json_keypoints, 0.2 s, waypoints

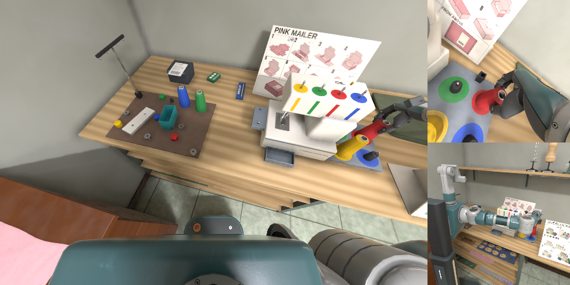R 458 -647 104, 1 0 -100, 94 -35 1, 36, tips 16 19 125, 24 71 125, 7 70 126, -10 43 56, -22 41 51. Base. Head 0 59. Camera 120 -7 542, 52 0 -86, 0 -100 0
{"arm": {"points": [457.3, -646.2, 223.9, 431.9, -636.9, 103.6, 484.8, -656.4, 104.1], "thumb": [15.8, 19.0, 124.6], "index": [24.0, 70.5, 125.4], "middle": [6.6, 70.3, 125.9], "ring": [-9.8, 42.9, 56.1], "little": [-21.9, 41.4, 50.8]}, "base": [0.0, 0.0, 0.000], "head": [-0.001, 1.027]}

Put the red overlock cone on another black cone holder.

{"arm": {"points": [458.6, -647.1, 222.3, 438.5, -639.7, 102.4, 478.2, -654.4, 102.3], "thumb": [16.6, 31.0, 122.6], "index": [22.9, 64.2, 124.0], "middle": [6.6, 64.8, 124.4], "ring": [-9.9, 43.1, 56.1], "little": [-21.6, 41.4, 50.8]}, "base": [0.0, -0.1, 0.001]}
